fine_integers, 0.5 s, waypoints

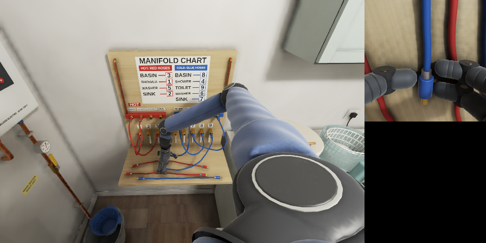R 696 -537 2, 3 9 -100, -46 88 7, 20, tips 0 -21 157, 15 20 159, -15 21 159. Base. Head -48 37. Camera 115 -75 967, 53 -59 -60, -74 -67 0
69607,-53731,231,-7357,29982,1308,1954,0,-2148,15726,1517,2033,15869,-1517,2080,15931,0,0,0,-8400,6398

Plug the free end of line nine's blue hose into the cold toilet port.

69577,-53700,50,-7346,29966,1290,1194,0,-1815,15853,1517,1728,15958,-1517,1614,15976,3,1,-1,-8396,6398
